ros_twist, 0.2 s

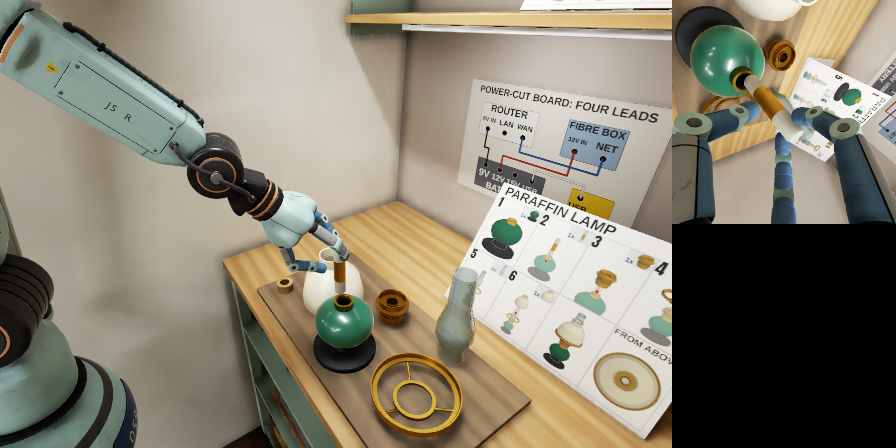R 462 -26 245, 67 -4 -74, 74 -5 67, 32, tips 0 -36 146, 16 8 148, -16 8 148. Camera 266 -525 613, 32 80 -50, 92 -39 -2

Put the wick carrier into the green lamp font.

twist: {linear: {x: 0.006, y: -0.023, z: -0.020}, angular: {x: -0.01, y: 0.00, z: -0.04}}
gripper: {position: 0.017}
thumb: {thumb_x: 0.000, thumb_y: 0.000, thumb_z: 0.000}
index: {index_x: 0.000, index_y: 0.000, index_z: 0.000}
middle: {middle_x: 0.000, middle_y: 0.000, middle_z: 0.000}
